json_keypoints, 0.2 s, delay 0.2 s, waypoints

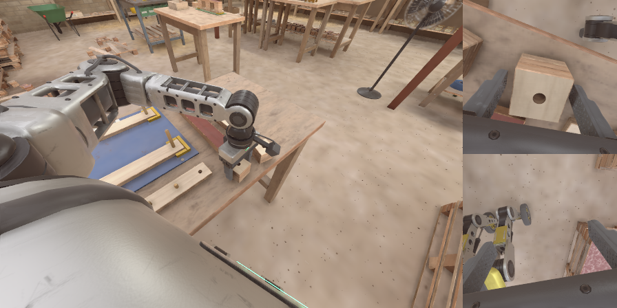R 262 -385 312, 0 0 -100, 0 -100 0, 110. L 348 143 35, 0 0 -100, -97 23 0, 75. Base. Head 29 52. Camera 106 36 433, 54 30 -78, 48 -88 0
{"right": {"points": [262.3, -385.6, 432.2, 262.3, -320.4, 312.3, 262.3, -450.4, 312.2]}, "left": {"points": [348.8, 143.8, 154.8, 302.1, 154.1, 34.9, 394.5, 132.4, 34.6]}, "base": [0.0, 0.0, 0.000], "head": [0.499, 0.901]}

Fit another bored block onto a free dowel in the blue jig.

{"right": {"points": [261.3, -385.9, 432.6, 261.3, -320.8, 312.7, 261.2, -450.8, 312.5]}, "left": {"points": [348.5, 144.3, 161.2, 316.7, 151.1, 41.3, 379.4, 136.3, 41.1]}, "base": [-0.5, -0.1, 0.000]}
